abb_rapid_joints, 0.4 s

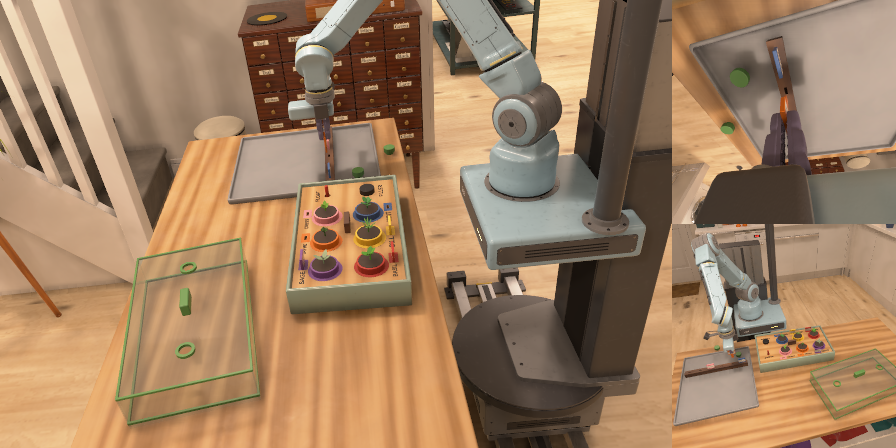R joints 46 32 40 111 -42 55 -96, 505 -128 122, 0 0 -100, 100 1 0, 4. Torso joints 468. Base. Camera 433 1175 760, 5 -82 -57, -99 2 -11
MoveAbsJ [45.7,31.9,40.2,110.6,-42.1,55.4,-95.8], vmax, fine, tool0;
g_MoveTo 3.6;
Set_torso [467.7];
Set_base [0.0,0.0,0.0];

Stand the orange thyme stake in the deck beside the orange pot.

MoveAbsJ [36.4,30.0,42.8,109.7,-41.7,59.0,-86.1], vmax, fine, tool0;
g_MoveTo 0.0;
Set_torso [468.6];
Set_base [0.0,0.1,0.0];
